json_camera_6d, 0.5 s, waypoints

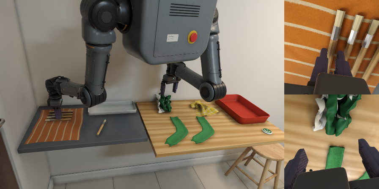R 177 -17 1247, -8 89 45, 84 -18 51, 94. L -502 128 1119, -8 89 45, -23 -45 86, 17. Base. Camera 687, 8 -89 -45
{"right": {"position": [0.177, -0.017, 1.247], "rotation": [-0.535, -0.413, 0.737, 0.841, -0.183, 0.509], "gripper": 0.094}, "left": {"position": [-0.502, 0.128, 1.119], "rotation": [-0.971, 0.035, -0.237, -0.227, -0.451, 0.863], "gripper": 0.017}, "base": [0.000, 0.000, 0.000]}

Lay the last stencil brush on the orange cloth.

{"right": {"position": [0.177, -0.016, 1.247], "rotation": [-0.535, -0.413, 0.737, 0.842, -0.183, 0.508], "gripper": 0.094}, "left": {"position": [-0.444, 0.129, 1.052], "rotation": [-0.844, 0.183, -0.505, -0.532, -0.411, 0.740], "gripper": 0.065}, "base": [0.000, 0.000, 0.000]}
